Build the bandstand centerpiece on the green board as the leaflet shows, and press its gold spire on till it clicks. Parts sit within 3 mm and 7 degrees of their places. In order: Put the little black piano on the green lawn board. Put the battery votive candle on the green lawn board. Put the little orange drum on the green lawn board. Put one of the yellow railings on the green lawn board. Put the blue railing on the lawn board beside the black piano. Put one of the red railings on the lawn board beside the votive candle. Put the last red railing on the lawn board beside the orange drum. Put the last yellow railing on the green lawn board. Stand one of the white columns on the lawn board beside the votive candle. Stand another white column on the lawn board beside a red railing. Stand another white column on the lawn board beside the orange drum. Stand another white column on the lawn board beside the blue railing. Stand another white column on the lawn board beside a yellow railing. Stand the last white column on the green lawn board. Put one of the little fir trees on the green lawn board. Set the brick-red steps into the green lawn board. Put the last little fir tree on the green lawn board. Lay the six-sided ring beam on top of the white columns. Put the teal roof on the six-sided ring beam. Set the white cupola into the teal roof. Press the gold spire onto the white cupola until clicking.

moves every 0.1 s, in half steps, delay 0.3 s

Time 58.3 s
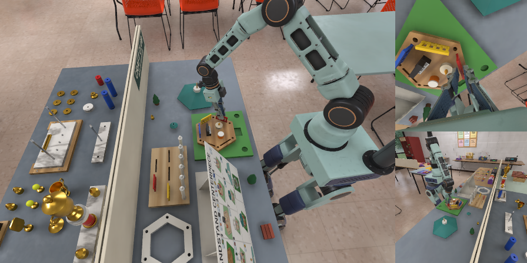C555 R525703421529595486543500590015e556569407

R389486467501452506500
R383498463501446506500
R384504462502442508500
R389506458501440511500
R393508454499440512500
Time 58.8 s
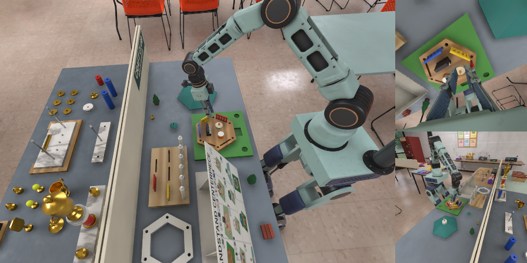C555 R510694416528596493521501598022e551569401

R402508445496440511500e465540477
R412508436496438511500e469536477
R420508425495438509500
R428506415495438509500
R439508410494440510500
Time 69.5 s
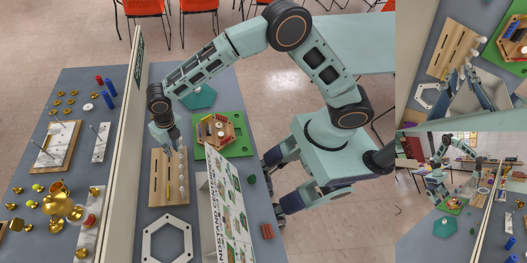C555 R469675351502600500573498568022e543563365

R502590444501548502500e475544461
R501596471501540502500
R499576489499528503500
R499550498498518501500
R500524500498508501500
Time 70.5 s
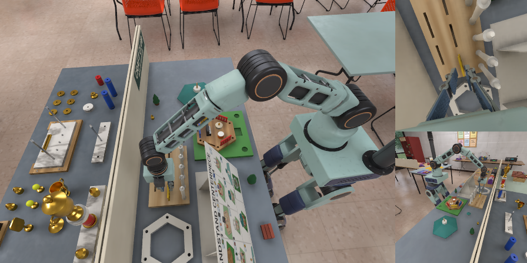C555 R464700326501600500600499508022e533580346

R500552500
R500546500
R503528501
R500510500
hold
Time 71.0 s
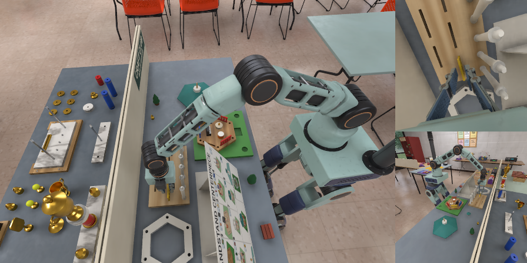C555 R464706326501600500600499508022e531584346

R500500500500500500478
hold
hold
hold
hold
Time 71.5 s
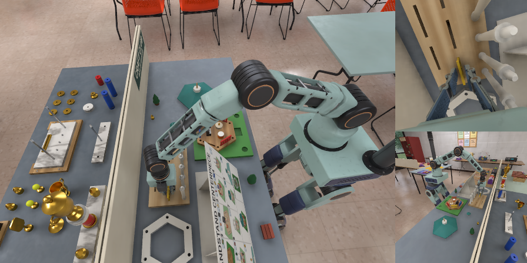C555 R464711326501600500600499508022e530586346

hold
hold
hold
R500478500
R500454500
R500430500500494500500
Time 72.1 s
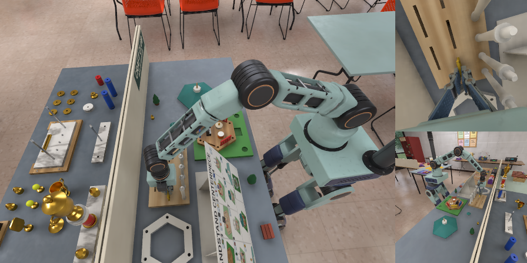C555 R464711326501600500600499508004e530586346

R501414502500486500500
R504394509498480501500
R513382518498476501500
R526382532498472501500e551424542
R538394551498468501500
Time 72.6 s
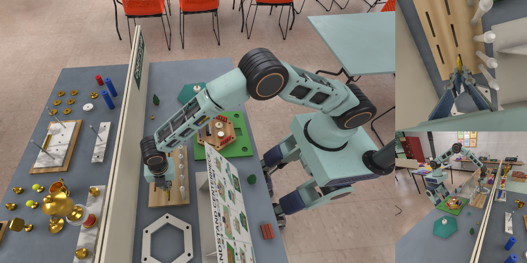C555 R464697326500600500599500513004e534577347

R551416573498466501500
R565442589498466501500
R573470596496464502500
R574492600496464500500
R574512604497464499500
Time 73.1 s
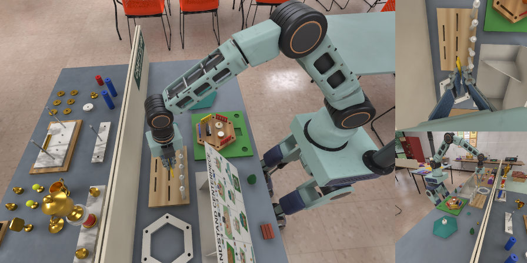C555 R470670335498600498593503537004e549557358

R573526600497464499500
R571542597498464501500
R567556590498466501500e520500555
R560576578497468499500
R550594567497470499500
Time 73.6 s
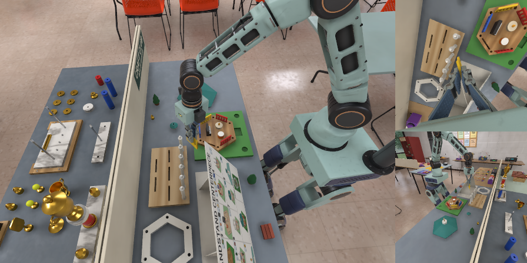C555 R492667364498600493573507568004e566546373

R533604546498474501500
R521604530498478501500
R511582514500484500500
R504554505500490500500
R502526499
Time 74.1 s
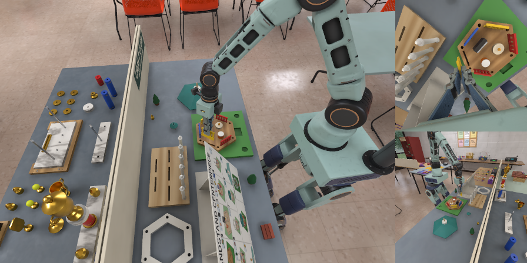C555 R507688384499599489551510586004e564551388

hold
hold
hold
R500504500
R500508500
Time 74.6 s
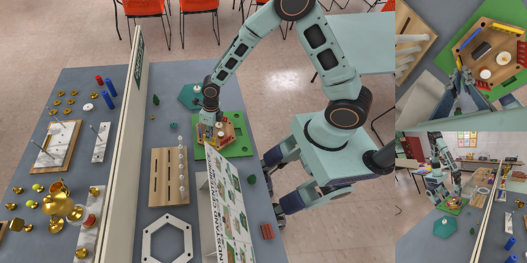C555 R509702385501599488543511590004e557559393

R500510500
R501508502
R502504504
R503502505503500501500
R498502501505500497500
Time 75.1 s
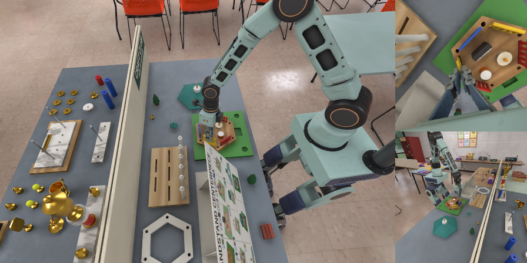C555 R509703385501599488543511589004e556559393

R494502496511500495500
R495504494514498498500
R500504491515498504500
R501502493511500504500
hold
